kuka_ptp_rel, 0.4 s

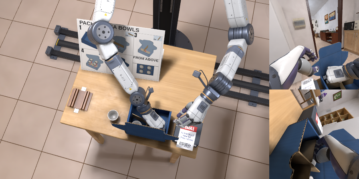R joints 72 8 -118 50 33 -5 27, 717 8 44, 52 -6 -85, 35 93 15, 4, tips 15 38 124, 24 57 125, 6 58 125, -10 43 56, -22 42 51. L joints 36 23 -24 87 56 -45 10, 688 98 254, 24 -59 -77, -89 18 -42, 23, tips 15 -28 124, 24 -66 126, 7 -66 125, -10 -40 66, -21 -39 59. Torso joints 794. Base. Camera 1000 18 1478, -32 -9 -94, -12 99 -5

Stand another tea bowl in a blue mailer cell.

R: PTP_REL {A1 0.77, A2 0.52, A3 -0.03, A4 1.35, A5 0.18, A6 -0.63, A7 0.10}
R: GRIP(11.8)
R: SET_thumb({thumb_x -0.1, thumb_y -1.8, thumb_z -0.2})
R: SET_index({index_x -0.2, index_y 0.1, index_z -0.3})
R: SET_middle({middle_x 0.0, middle_y -0.2, middle_z -0.2})
R: SET_ring({ring_x 0.0, ring_y -1.3, ring_z 4.4})
R: SET_little({little_x 1.3, little_y -1.8, little_z 7.6})
